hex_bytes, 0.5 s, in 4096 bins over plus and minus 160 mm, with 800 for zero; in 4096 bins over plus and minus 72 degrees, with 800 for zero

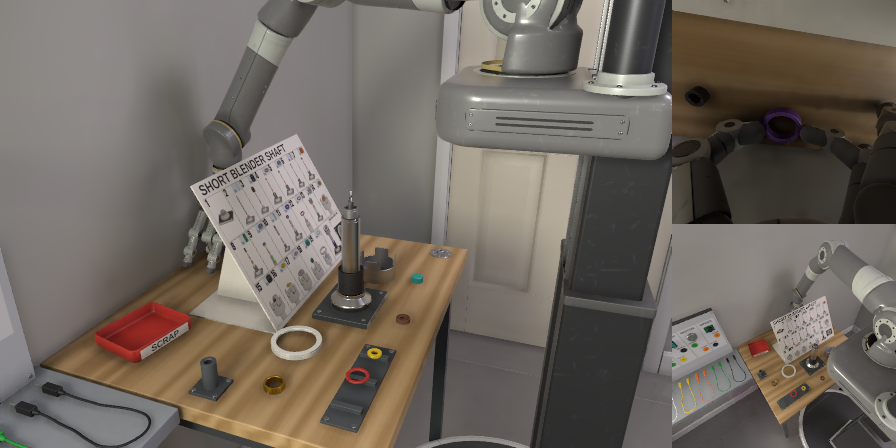R -282 535 1180, -13 99 3, -29 -1 -96, 40, tips 0 -34 158, 30 114 165, 0 29 159, -30 111 168. Base. Camera 1326, -1 38 93, 100 1 0

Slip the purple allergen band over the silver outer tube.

7C27F965C800800800D6980080080080079D8358007FD80D80079F841800800800
